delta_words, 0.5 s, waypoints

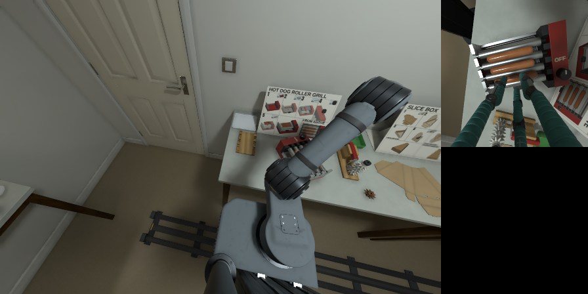R 507 663 397, -11 99 -3, -71 -6 70, 35. Base. Camera 1676, 0 84 54, 100 0 0

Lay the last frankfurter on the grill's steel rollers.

R up 37 ccw 1 open 35 B500500500
